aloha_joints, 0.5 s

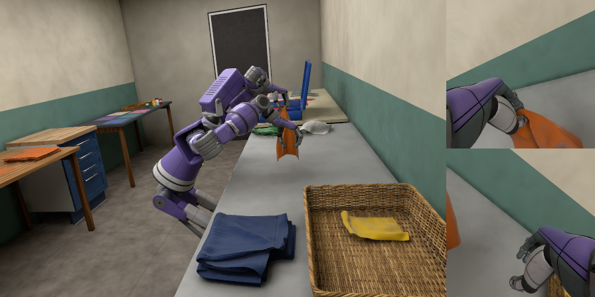R joints 150 68 -84 115 -98 82 -137, 529 -257 202, 5 0 -100, 99 9 5, 35, tips 15 22 124, 21 72 125, 4 72 125, -13 73 121. L joints 162 12 -78 94 80 -113 101, 500 -23 320, 16 -5 -99, -90 -42 -12, 0, tips 17 -44 122, 21 -58 125, 4 -57 124, -12 -54 121. Torso joints 255. Base. Camera 561 -1602 608, -23 93 -28, 97 20 -12
[2.820, 0.213, -1.353, 1.634, 1.399, -1.972, 1.763, 0.00, 0.017, -0.044, 0.122, 0.021, -0.058, 0.125, 0.004, -0.057, 0.124, -0.012, -0.054, 0.121, 2.609, 1.187, -1.466, 2.008, -1.711, 1.423, -2.394, 0.37, 0.015, 0.022, 0.124, 0.021, 0.072, 0.125, 0.004, 0.072, 0.125, -0.013, 0.073, 0.121, 0.255, 0.000, 0.000, 0.000]

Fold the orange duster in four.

[2.782, 0.225, -1.353, 1.779, 1.420, -1.989, 1.899, 0.01, 0.017, -0.053, 0.118, 0.021, -0.051, 0.122, 0.004, -0.055, 0.123, -0.012, -0.055, 0.121, 2.612, 1.186, -1.465, 2.006, -1.709, 1.425, -2.395, 0.36, 0.015, 0.022, 0.124, 0.021, 0.071, 0.125, 0.004, 0.072, 0.125, -0.013, 0.072, 0.121, 0.254, 0.000, 0.000, 0.000]
